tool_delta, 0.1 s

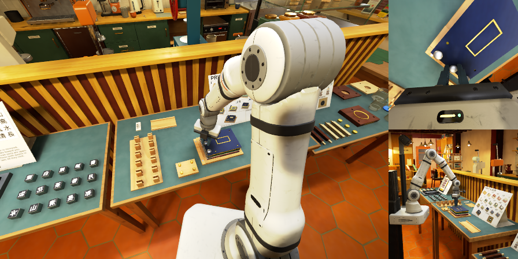R 58 600 441, 0 100 0, 91 0 -42, 19. Base. Head 9 49. Camera 667, 0 75 66, 100 0 0

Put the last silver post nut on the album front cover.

R500500502499500559481 B500500500 E500500
